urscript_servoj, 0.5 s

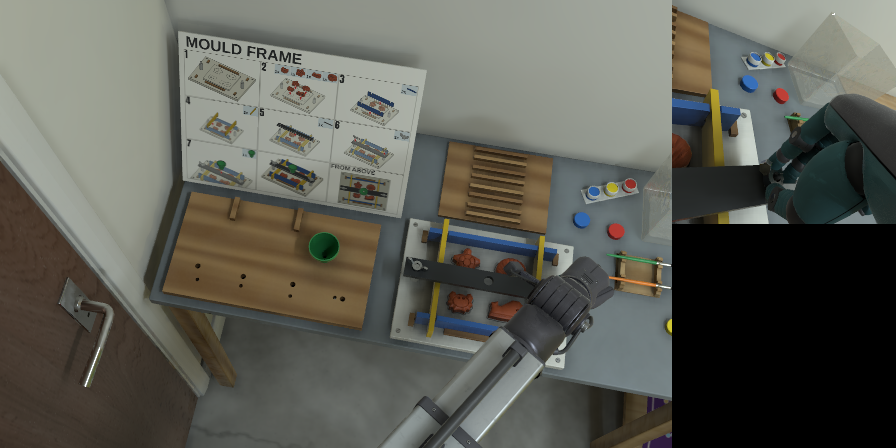R joints 33 82 128 -3 -44 6, 654 -386 68, 2 0 -100, 79 -61 1, 7, tips 13 37 121, 24 60 122, 6 57 122, -8 29 64, -17 31 56. Torso joints 672. Base. Camera 165 -93 1318, 40 8 -92, 19 -98 -1
servoj([0.5812, 1.4239, 0.128, -0.0478, -0.7648, 0.1012])
rq_move(237)
set_thumb([0.013, 0.037, 0.121])
set_index([0.024, 0.060, 0.122])
set_middle([0.006, 0.057, 0.122])
set_ring([-0.008, 0.029, 0.064])
set_little([-0.017, 0.031, 0.056])
set_torso([0.672])
set_base([0.000, 0.000, 0.0000])

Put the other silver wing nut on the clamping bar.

servoj([0.4381, 1.4316, 0.164, -0.6224, -1.1273, 1.2116])
rq_move(255)
set_thumb([0.018, 0.050, 0.116])
set_index([0.022, 0.047, 0.118])
set_middle([0.006, 0.051, 0.119])
set_ring([-0.008, 0.029, 0.063])
set_little([-0.017, 0.031, 0.057])
set_base([0.000, 0.000, 0.0002])
